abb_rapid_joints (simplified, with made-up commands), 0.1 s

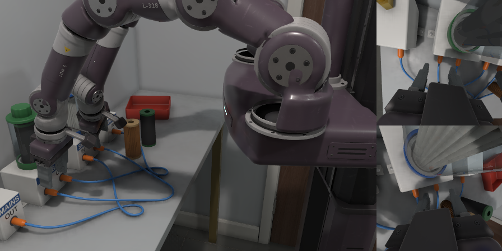R joints -14 52 39 62 -52 41 68, 512 -198 890, 10 -51 -85, -20 -85 48, 50. L joints -16 58 22 66 14 21 -10, 563 22 895, 19 -15 -97, -24 -96 10, 50. Torso joints 821. Base. Camera 197 719 1382, 5 -90 -44, -100 -5 0
T_ROB_R: MoveAbsJ [-13.7,51.8,38.6,62.2,-51.7,41.4,67.7], v10, fine, tool0;
T_ROB_R: g_MoveTo 50.5;
T_ROB_L: MoveAbsJ [-16.3,58.5,22.1,65.6,14.1,21.5,-9.9], v10, fine, tool0;
T_ROB_L: g_MoveTo 50.5;
Set_torso [821.2];
Set_base [0.0,0.0,0.0];

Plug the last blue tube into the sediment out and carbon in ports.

T_ROB_R: MoveAbsJ [-9.6,34.6,42.0,77.0,-46.4,30.3,60.4], v800, fine, tool0;
T_ROB_L: MoveAbsJ [-17.3,47.5,23.7,75.2,8.2,21.0,-3.8], v500, fine, tool0;
Set_base [-0.1,0.0,0.0];
